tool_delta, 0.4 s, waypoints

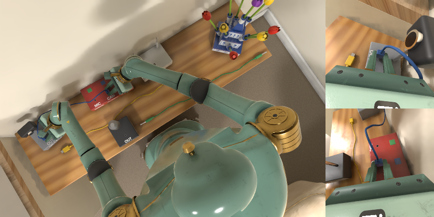R -236 1154 182, -62 70 -36, -50 1 87, 19. L -512 1155 -24, -57 66 -50, -67 -2 74, 19. Base. Camera 1227, 0 100 9, 100 0 0

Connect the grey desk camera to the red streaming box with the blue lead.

R492499508500499500481 L492500508500500500481 B500500500
